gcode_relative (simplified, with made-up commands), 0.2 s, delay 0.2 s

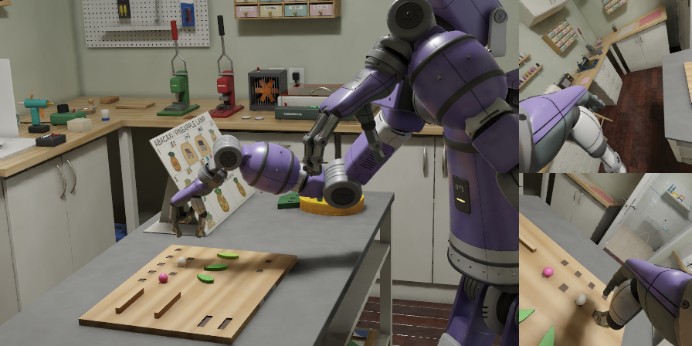R 479 -481 951, -1 0 -100, 84 -55 0, 19, tips 15 23 124, 15 71 125, 6 44 74, -10 40 66. L 427 234 1281, 0 0 -100, -100 0 0, 96, tips 15 12 123, 21 -106 124, 4 -106 125, -13 -107 122. Base. Camera 954 1235 1569, -35 -90 -26, -93 37 -4

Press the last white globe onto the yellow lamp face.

T1 G91 G1 X2.9 Y1.7 Z-5.6 A0.0 B0.0 C0.2 S19.2
